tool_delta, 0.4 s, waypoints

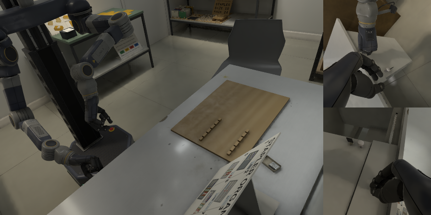R -369 710 498, 45 48 -75, 88 -8 48, 0, tips 15 40 124, 23 50 125, 6 48 124, -10 41 61, -22 40 55. L -323 575 676, 53 85 9, 52 -40 75, 11, tips 15 -34 125, 23 -59 125, 6 -59 125, -10 -40 66, -22 -39 59. Base. Camera 1397, -10 61 79, 99 16 0

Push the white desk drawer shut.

R498501505t500505499i500499500m500501501r500500501l500500500 L500500500500500500499t500500500i500500500m500499500r500500500l500500500 B500500500
